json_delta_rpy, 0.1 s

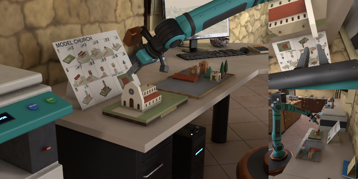R 753 69 177, 59 -39 -71, 55 83 0, 24. Camera 693 1395 535, 4 -95 -31, -100 -4 -1

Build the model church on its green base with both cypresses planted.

{"arm": {"position": {"x": -12.5, "y": -21.0, "z": -1.1}, "rotation": {"roll": 0.4, "pitch": 0.6, "yaw": 0.0}, "grip": 0.58}}
